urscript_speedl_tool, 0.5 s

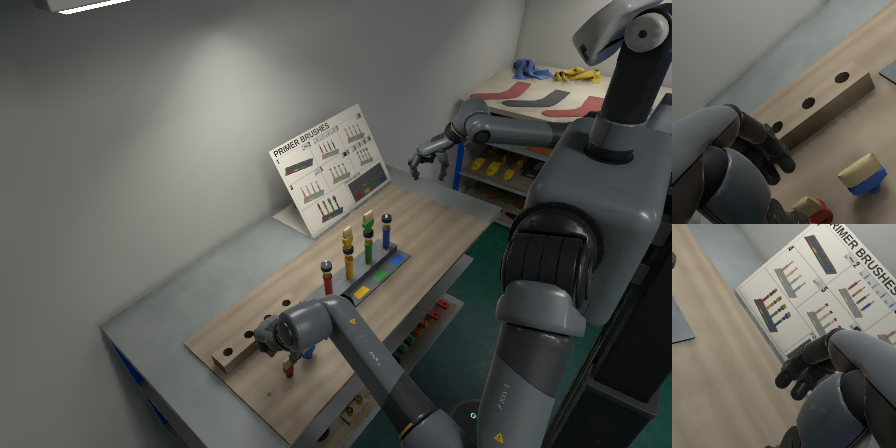R 238 701 1086, 0 100 1, -96 0 26, 55, tips 16 10 124, 27 82 124, 6 82 124, -13 40 67. L -155 778 541, 1 100 1, 75 0 -66, 34, tips 17 -21 123, 26 -72 125, 6 -72 124, -13 -41 66. Camera 875, -4 63 78, 100 6 0

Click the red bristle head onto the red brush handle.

speedl(in_tool([0.000, 0.000, 0.000, 0.00, 0.00, 0.00]), a=5) # right
rq_move(109) # right
set_thumb([0.000, 0.000, 0.000]) # right
set_index([0.000, 0.000, 0.000]) # right
set_middle([0.000, 0.000, 0.000]) # right
set_ring([0.000, 0.000, 0.000]) # right
speedl(in_tool([0.000, 0.003, 0.049, 0.00, 0.00, 0.00]), a=5) # left
rq_move(181) # left
set_thumb([0.000, -0.008, 0.000]) # left
set_index([0.000, 0.010, 0.000]) # left
set_middle([0.000, 0.009, 0.000]) # left
set_ring([0.000, 0.000, 0.000]) # left
